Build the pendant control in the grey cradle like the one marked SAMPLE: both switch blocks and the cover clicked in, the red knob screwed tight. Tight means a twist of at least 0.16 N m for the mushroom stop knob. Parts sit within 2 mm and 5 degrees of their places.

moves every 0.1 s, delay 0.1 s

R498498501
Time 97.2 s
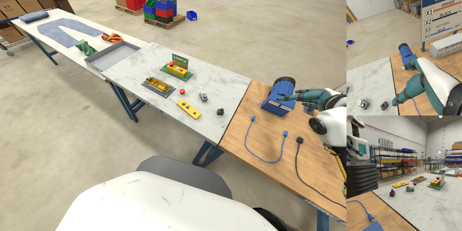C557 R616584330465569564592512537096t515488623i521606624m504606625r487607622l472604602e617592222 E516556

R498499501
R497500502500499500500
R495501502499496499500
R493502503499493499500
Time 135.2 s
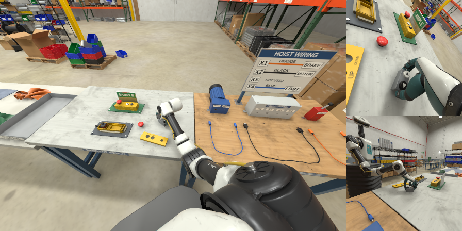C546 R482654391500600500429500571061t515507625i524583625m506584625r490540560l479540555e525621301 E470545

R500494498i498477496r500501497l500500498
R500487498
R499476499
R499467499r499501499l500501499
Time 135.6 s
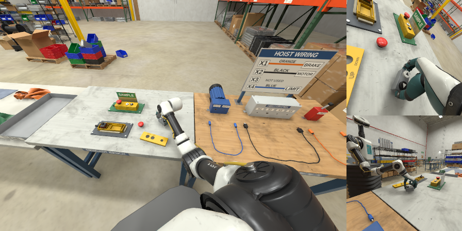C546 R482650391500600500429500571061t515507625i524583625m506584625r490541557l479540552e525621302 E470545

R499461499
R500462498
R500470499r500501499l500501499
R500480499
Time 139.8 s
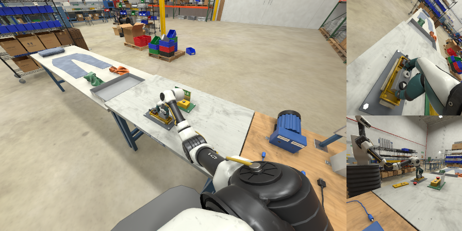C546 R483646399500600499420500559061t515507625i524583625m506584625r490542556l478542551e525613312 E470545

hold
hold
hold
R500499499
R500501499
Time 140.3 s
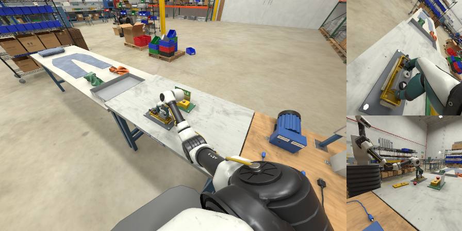C546 R482646399500600499420500559061t515507625i524583625m506584625r490542556l478542551e525613312 E470545

R500504498
R500507498
R500508498
R500508499501501500500
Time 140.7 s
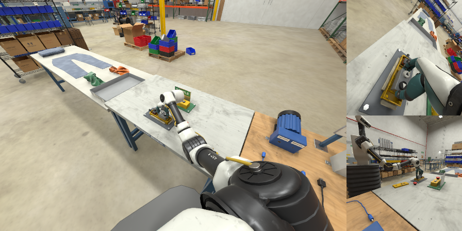C546 R482648399500600500420500559061t515507625i524583625m506584625r490542556l478542551e525613312 E470545

R499506499
R499504498t504544490r500501500
hold
R500501498
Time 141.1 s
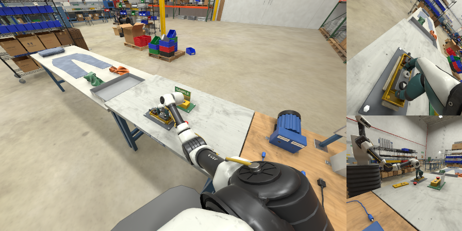C546 R482651400500600500420500560061t515507625i524583625m506584625r490543556l478542551e525614311 E470545

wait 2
R500505498
R500510498
R500514498
R500517498
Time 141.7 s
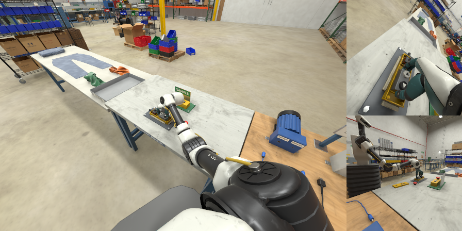C546 R482651400500600501420499560061t515506625i524583625m506583625r490543556l478542551e525614312 E470545

R500518498
R501519498
R501519498
R501518498
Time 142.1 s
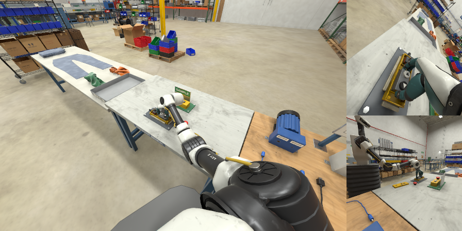C545 R482652402500600502420499560061t515506624i524582625m506582625r490543556l478542551e524613313 E470545

R501510498
R501502497
R501497498
R501494498
R500493497
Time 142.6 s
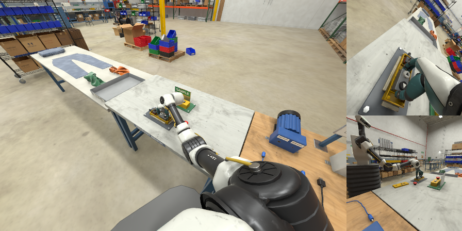C546 R482651400500600500420500560061t515506624i524582625m506583625r490543556l478542551e525614311 E470545

hold
hold
R500496498
hold
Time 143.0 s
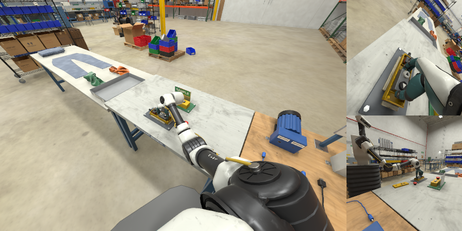C546 R482650399500600500420500560061t515506624i524582625m506583625r490543556l478542551e525614311 E470545

hold
hold
R500500499t501523498i499489499m500489498
R500503499t500499500i500499500m500499500
R500503498t500498500i500502500m500502500
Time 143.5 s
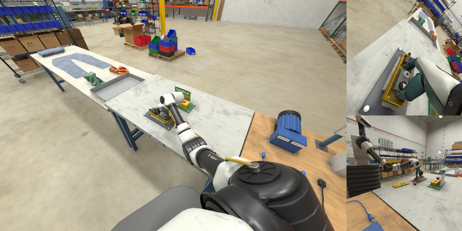C546 R482651399500600500420500560062t515506624i524583625m506583625r490543556l478542551e525614311 E470545

Rt500496500i500504500m500504500
R500499498t500492500i500510500m500510500r500499502l500499501
R500498499t500494500i500511500m500511500r500500504l501497503
R499495499t500498500i500507500m500506500r500499504l501498505
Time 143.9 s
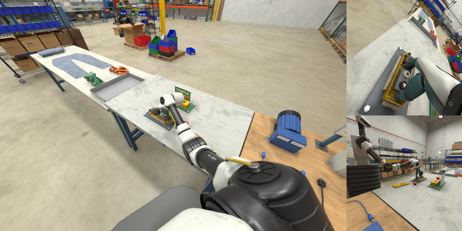C546 R482651399500600500420500560072t515501624i524588625m506588625r490543556l478541551e525614311 E470545

R499491499i500501500r500497504
R499482498t500502500r500497504l500500502
R500474498r500498504l500500502
R500469499t500501500r500500502
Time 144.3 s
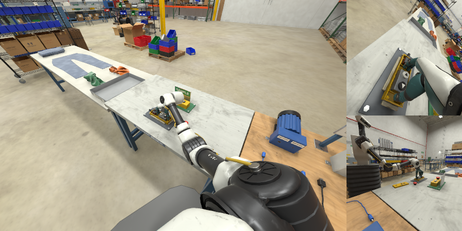C546 R482647399500600500420500560080t515499624i524594625m506594625r490539563l479539556e525613312 E470545

R500470499r500500502l500500502
R500479499l500500502
Rr500500502
Rr500501501l501500502
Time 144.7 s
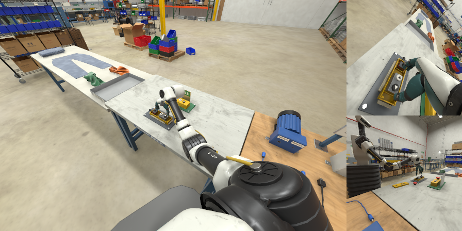C546 R483638399500600500420500560080t515499624i524594625m506594625r490539565l478539558e525612313 E470545

hold
R499498498
R501498496500498500500t500504501i500498501m500498500
R505498492500495500500t500513501i500493501m500494500r500500498l500500498
R513498485500489499500t500506501i500497501m500497500r499500500l500500499
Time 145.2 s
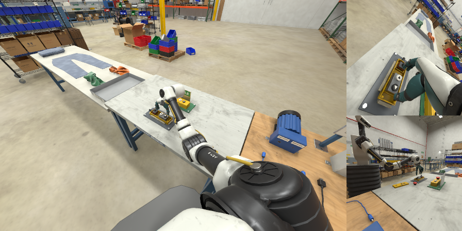C546 R483638399500600500419500559077t515501625i524593626m506593625r490540566l479539560e526612313 E470545

R521498477500483500500t500515500i499492500m500493500r500500498l500500498
R529498469500476500500t500493499i500503499m500502500r500500501l500500501
R536499461499471500500
R540499456499467500500
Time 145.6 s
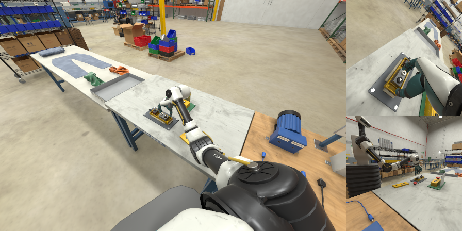C546 R492638390500600501407500537065t515509625i523589626m506589626r490540565l479539559e540615311 E470545

R542499454499466500500
R542498455499466500500
R542498454499465500500
R541498455499465500500
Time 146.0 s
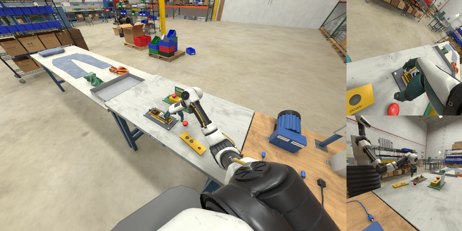C546 R505638375501600501400501500075t515501625i524592625m506592625r490540566l479539560e558614309 E470545

R541499455499466500500
R539500457499468500500
R537502459499470500500
R530506466499474500500
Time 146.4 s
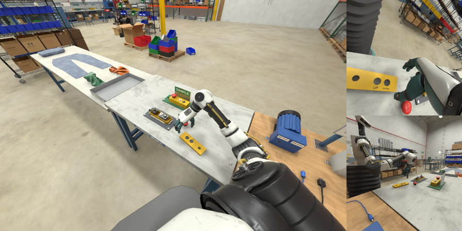C546 R521639359501600501410501456076t515501624i524592625m506592625r490540566l479539560e579606305 E470545

R522511475499481500500
R513516485499488500500
R506520493
R502520498499498500500
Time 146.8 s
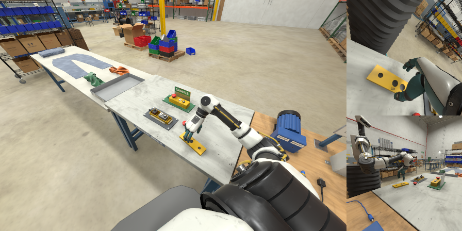C546 R531644349500600501426501433076t515501624i524592625m506592625r490540566l479539560e587603301 E470545

R500516499
R499510499
R499504499
hold
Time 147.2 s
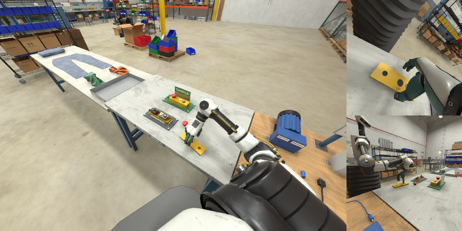C546 R531650348500600500427500432076t515501624i524592625m506592625r490540566l479539560e585606299 E470545

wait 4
R499499500
hold
hold
hold
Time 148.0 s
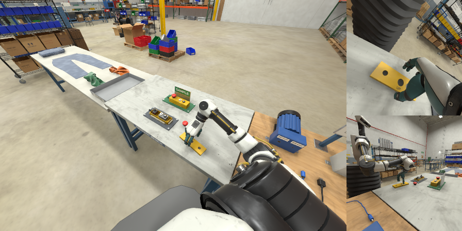C546 R531650349500600500426500432076t515501624i524592625m506592625r490540566l479539560e585606299 E470545

R498503499t500504500i500497500m500498500
R498507499t501518500i500491500m500491499r500500498l500500498
R498513499t500508500i500496500m500496499r500500499l501500500
R499516499t500498500i500501500m500501500r500500501l500500501
R499515499m500503501l500500501
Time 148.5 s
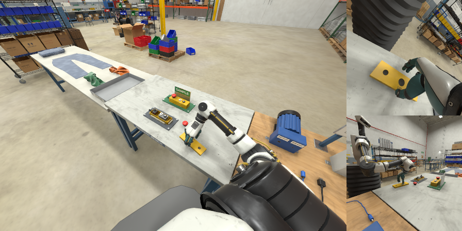C546 R531654349500600500426500432059t516512625i524586625m506586625r490540565l479539559e582609298 E470545

R499510500r500500501
R499504500
hold
R500499499
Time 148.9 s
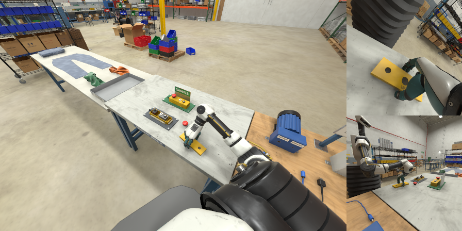C546 R531658349500600500426500432069t515505625i524589625m506589626r490540566l479539560e581611297 E470545

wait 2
Rt500504500i500495500m500495500
hold
Ri500495500
Rt500503500i500495500m500495500
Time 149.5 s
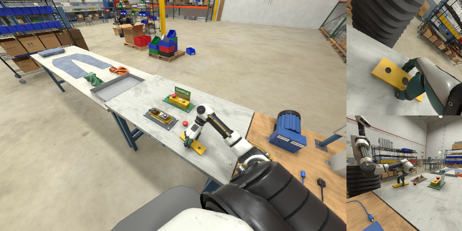C546 R531658349500600500426500432064t515507625i524586625m506586626r490540566l479539560e581611297 E470545

Rt500503500i500495500m500495500
Rt500503500i500495500m500495500
Rt500504500i500495500m500495500
Rt500499500i500501500m500495500
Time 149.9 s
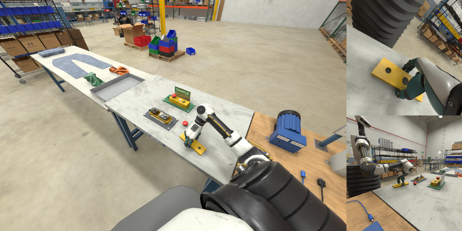C546 R531658349500600500426500432055t515510625i524580625m506580626r490540566l479539560e581611297 E470545

Ri500501500m500498500
Rt501516498i499492499m500493498r500500498l500500499
Rt502534494i499483498m500486496r500500497l501500497
Rt503545487i498477495m500479493r500500497
Rr500500497l501501497
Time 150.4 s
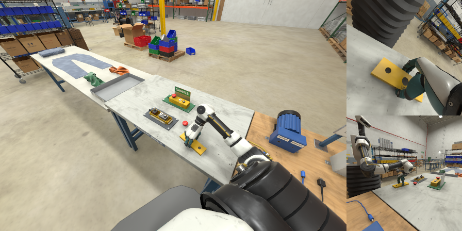C546 R531658349500600500426500432052t516512624i524579625m506579625r490540564l479539558e581611297 E470545

Rt504545486i498476495m499477493r500500497l501500497
Rr500500497l500500498
Rr500500497l500500498
hold
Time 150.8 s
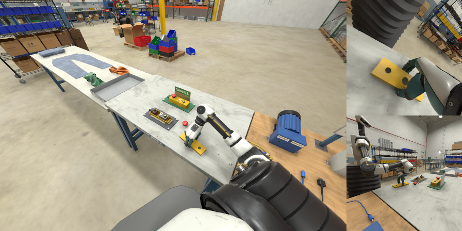C546 R531658349500600500426500432051t515513625i524579625m506579625r490540560l479540554e581611297 E470545

R499498499r500501497l500501498
R499492499
R499485499
R499474500r499501499l500501498
R499468500
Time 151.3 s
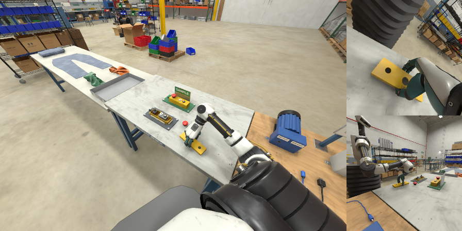C546 R531655348500600500426500432051t515513625i524579625m506579625r491541557l479541552e583608298 E470545

R499469500
R499477499r500501499
R499487499
hold
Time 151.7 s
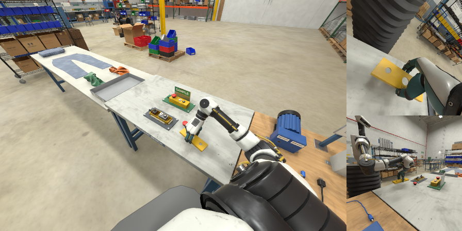C546 R531645349500600500426500432051t515513625i524579625m506579625r490542557l478541551e586604301 E470545

hold
hold
B501501499
B504506496
R499498499 B508512491
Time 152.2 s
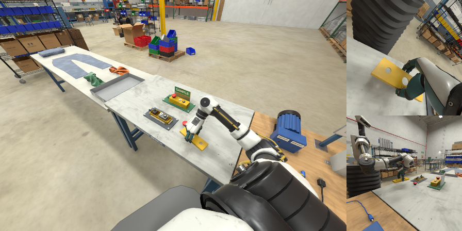C546 R531644349500600500426500432051t515513625i524579625m506579625r490542556l478541551e587603301 E470545

B512518485
B516524480
B520530476
B524535472
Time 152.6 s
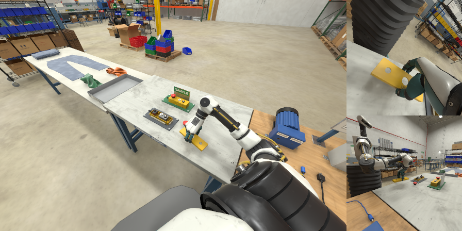C546 R530644348500600500426500432051t515513625i524579625m506579625r490542556l478541551e586603301 E470545

B528541467
B532545463
B535548460
B537552457
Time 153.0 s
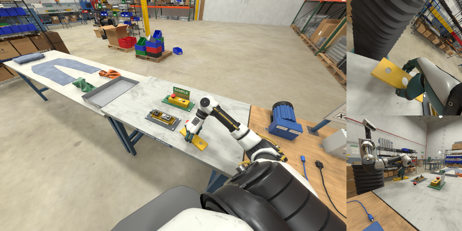C546 R530644348500600500426500432051t515513625i524579625m506579625r490542556l478541551e586603301 E470545

B538555455
B541558453
B543559452
B543560450
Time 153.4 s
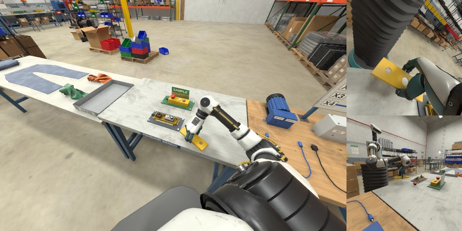C546 R531644349500600500426500432051t515513625i524579625m506579625r490542556l478541551e586603301 E470545

B544560449
B543560451
B542559452
B540557453
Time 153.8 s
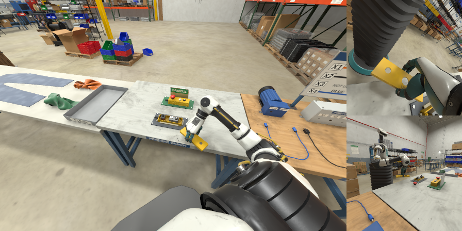C546 R531644349500600500426500432051t515513625i524579625m506579625r490542556l478541551e587603301 E470545

B540556453
B537552457
B535548460
B532545463
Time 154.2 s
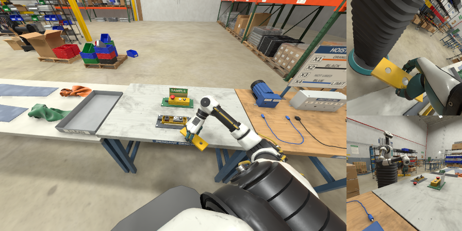C546 R531644349500600500426500432051t515513625i524579625m506579625r490542556l478541551e586602300 E470545

B529541466
B525536471
B522531475
B517526479
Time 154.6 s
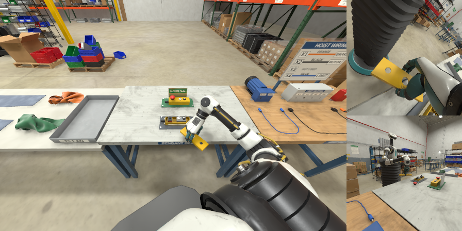C546 R532644349500600500426500432051t515513625i524579625m506579625r490542556l478541551e587602300 E470545

B513520484
B509513489
B504506495
hold
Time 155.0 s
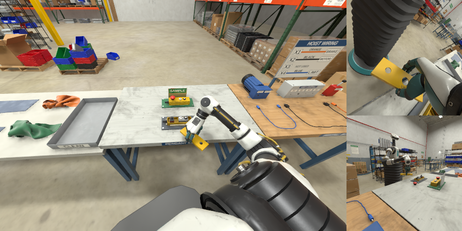C546 R532644349500600500426500432051t515513625i524579625m506579625r490542556l478541551e589602301 E470545

hold
hold
hold
hold
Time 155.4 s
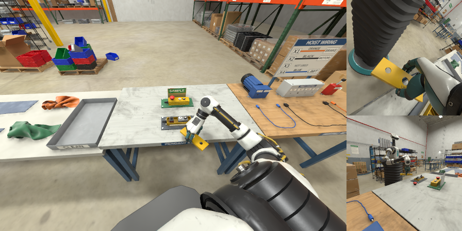C546 R531644349500600500426500432051t515513625i524579625m506579625r490542556l478541551e587603301 E470545

hold
hold
hold
R499495500500501500500
